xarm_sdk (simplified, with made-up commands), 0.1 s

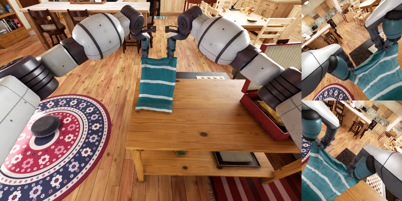R 950 -124 1083, 1 4 -100, 99 16 1, 0, tips 23 47 154, 31 64 155, 7 61 154. L 953 31 1084, 1 -4 -100, -98 18 -2, 0, tips 22 -57 149, 26 -69 154, 6 -64 152. Base. Head 0 45. Camera 196 0 1449, 71 0 -71, 0 -100 0
right.set_servo_cartesian([950.4, -123.6, 1083.2, 179.2, -2.0, 99.4])
right.set_gripper_position(0)
right.move_thumb(22.5, 47.5, 154.2)
right.move_index(31.5, 64.2, 155.4)
right.move_middle(6.6, 61.3, 153.8)
left.set_servo_cartesian([952.9, 31.5, 1084.1, -179.0, -2.0, -100.3])
left.set_gripper_position(0)
left.move_thumb(21.7, -57.1, 149.4)
left.move_index(26.4, -69.4, 154.0)
left.move_middle(6.0, -64.4, 152.3)
base.move(0.0, 0.0, 0.0)
head.move(-0.1, 45.0)

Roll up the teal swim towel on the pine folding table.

right.set_servo_cartesian([953.8, -131.6, 1122.2, 177.7, -1.8, 99.5])
right.set_gripper_position(2)
right.move_thumb(26.4, 86.2, 136.3)
right.move_index(27.6, 37.4, 142.7)
right.move_middle(6.8, 50.7, 147.7)
left.set_servo_cartesian([956.4, 23.5, 1123.1, -177.6, -1.7, -100.4])
left.move_thumb(25.8, -79.2, 138.4)
left.move_index(28.6, -47.7, 144.7)
left.move_middle(7.0, -58.7, 148.8)
base.move(0.0, -0.1, 0.0)
